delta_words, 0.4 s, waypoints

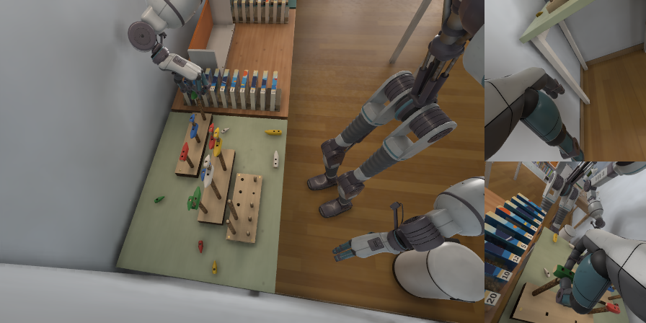R -228 677 644, 3 99 -14, 95 -7 -29, 8, tips 25 37 133, 27 74 135, 9 56 79. L 349 975 123, 0 100 0, 96 0 27, 119, tips 21 14 152, 30 -130 154, 6 -130 154. Base. Camera 1627, -7 89 46, 100 8 0

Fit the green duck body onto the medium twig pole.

R right 1 down 11 ccw 1 tipright 2 close 8t500506498i501493496m500500500 L right 0 tipaway 0t500500500i500500500m500500500 B500500500
